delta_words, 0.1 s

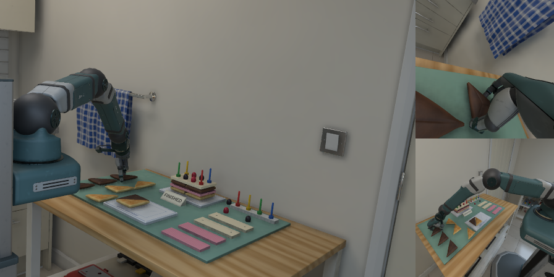R -313 545 1781, 12 99 1, -2 0 100, 36, tips 15 11 124, 15 80 125, 6 44 74. Base. Camera 572, 2 19 98, 100 -10 0

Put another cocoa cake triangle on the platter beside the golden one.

R right 0 ccw 1 tipright 1 close 3t500502500i500498500m500500498 B500500500
